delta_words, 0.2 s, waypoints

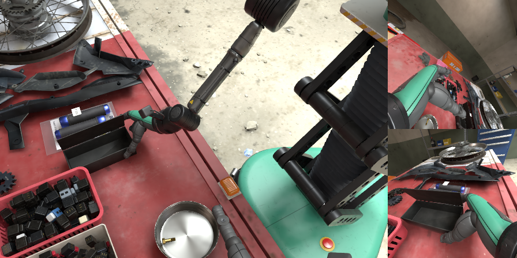R -202 805 586, -63 71 -33, -47 0 88, 85, tips 15 -3 124, 24 97 125, 7 97 126, -10 41 63, -22 40 57. L -9 482 181, -62 14 77, 76 -13 64, 96, tips 15 12 123, 21 -106 124, 4 -106 125, -13 -107 122, -28 -104 102. Camera 841, 0 79 61, 100 0 0

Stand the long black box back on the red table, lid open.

R left 1 up 30 away 12 tipaway 0 open 1t500499500i500501500m500501500r500500502l500500501 L left 1 up 1
